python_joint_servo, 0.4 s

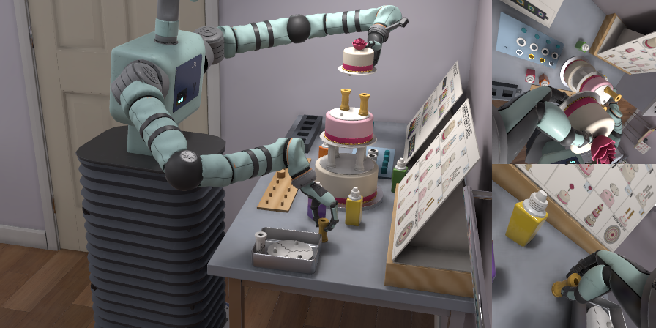R joints 53 50 -54 100 58 -93 102, 561 -216 43, 0 -1 -100, 96 -27 0, 14, tips 13 25 104, 18 52 106, 3 53 105. L joints 91 60 -65 42 -86 137 -142, 566 253 366, -27 -96 5, 1 5 100, 54, tips 13 -8 105, 18 -75 107, 3 -75 105. Torso joints 241. Base. Camera 838 -1638 813, -30 87 -39, 95 32 0
right.servo_j([0.928, 0.879, -0.939, 1.751, 1.004, -1.618, 1.787])
right.gripper.move(0.014)
right.move_thumb(0.013, 0.025, 0.104)
right.move_index(0.018, 0.052, 0.106)
right.move_middle(0.003, 0.053, 0.105)
left.servo_j([1.580, 1.045, -1.139, 0.726, -1.498, 2.390, -2.477])
left.gripper.move(0.054)
left.move_thumb(0.013, -0.008, 0.105)
left.move_index(0.018, -0.075, 0.107)
left.move_middle(0.003, -0.075, 0.105)
torso.move(0.241)
base.move(0.000, 0.000, 0.000)

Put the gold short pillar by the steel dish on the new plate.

right.servo_j([0.947, 0.891, -0.922, 1.779, 1.049, -1.663, 1.800])
right.gripper.move(0.000)
right.move_thumb(0.013, 0.032, 0.103)
right.move_index(0.017, 0.047, 0.104)
right.move_middle(0.004, 0.050, 0.104)
left.servo_j([1.579, 1.046, -1.137, 0.728, -1.495, 2.390, -2.475])
left.gripper.move(0.040)
left.move_thumb(0.014, -0.035, 0.100)
left.move_index(0.018, -0.060, 0.107)
left.move_middle(0.003, -0.060, 0.102)
